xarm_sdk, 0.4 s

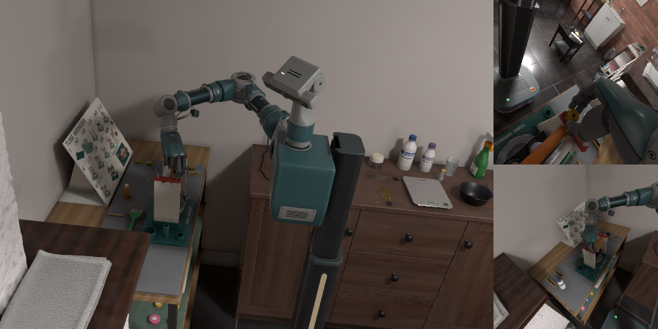R 420 -177 273, 0 0 -100, -46 89 0, 18, tips 15 30 124, 23 63 125, 6 64 125, -10 43 56, -22 42 51. Base. Camera 209 1233 1194, -1 -85 -52, -99 -5 10
arm.set_servo_cartesian([419.8, -176.8, 272.9, 179.9, 0.0, -152.7])
arm.set_gripper_position(161)
arm.move_thumb(14.5, 30.2, 124.3)
arm.move_index(23.3, 63.3, 125.2)
arm.move_middle(5.8, 63.6, 124.9)
arm.move_ring(-10.5, 43.3, 55.7)
arm.move_little(-22.0, 42.4, 51.0)
base.move(0.0, 0.0, 0.0)

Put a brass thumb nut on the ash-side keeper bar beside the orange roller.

arm.set_servo_cartesian([419.9, -177.0, 262.0, 179.9, 0.0, -152.7])
arm.set_gripper_position(27)
arm.move_thumb(15.8, 43.0, 120.7)
arm.move_index(23.1, 56.8, 123.2)
arm.move_middle(5.7, 57.1, 122.3)
arm.move_ring(-10.7, 43.7, 55.4)
arm.move_little(-21.4, 41.5, 51.6)
